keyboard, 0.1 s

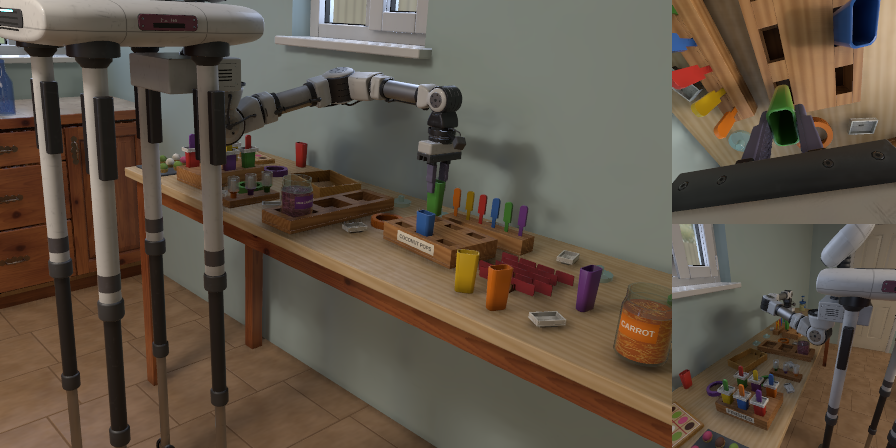R 275 412 1596, -1 100 1, -81 0 -58, 27. Base. Camera 1407, 1 31 95, 100 -4 0

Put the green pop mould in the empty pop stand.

> f10 x6
